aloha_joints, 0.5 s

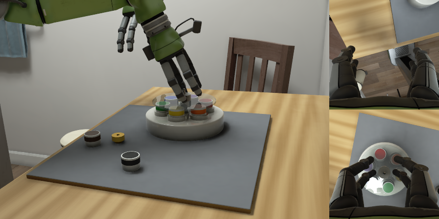R joints -34 -3 51 51 17 -89 137, 554 81 100, 42 10 -90, 24 -97 0, 44, tips 18 -30 147, 18 30 147, -18 29 147, -18 -28 146. L joints 29 -39 60 98 120 160 159, 346 301 167, 11 -12 -99, -28 -96 9, 126, tips 18 74 147, 18 -74 147, -18 -74 147, -18 74 147. Torso joints 806. Base. Camera 771 -701 311, -32 90 -30, 94 33 -3
[0.511, -0.676, 1.044, 1.714, 2.093, 2.787, 2.782, 1.00, 0.018, 0.074, 0.147, 0.018, -0.074, 0.147, -0.018, -0.074, 0.147, -0.018, 0.074, 0.147, -0.602, -0.058, 0.884, 0.893, 0.295, -1.548, 2.396, 0.35, 0.018, -0.030, 0.147, 0.018, 0.030, 0.147, -0.018, 0.029, 0.147, -0.018, -0.028, 0.146, 0.806, 0.000, 0.000, 0.000]

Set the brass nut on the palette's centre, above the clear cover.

[0.511, -0.678, 1.045, 1.716, 2.093, 2.787, 2.782, 1.00, 0.018, 0.074, 0.147, 0.018, -0.074, 0.147, -0.018, -0.074, 0.147, -0.018, 0.074, 0.147, -0.594, -0.130, 0.967, 0.945, 0.344, -1.649, 2.406, 0.35, 0.018, -0.030, 0.147, 0.018, 0.030, 0.147, -0.018, 0.030, 0.147, -0.018, -0.030, 0.146, 0.806, 0.000, 0.000, 0.000]
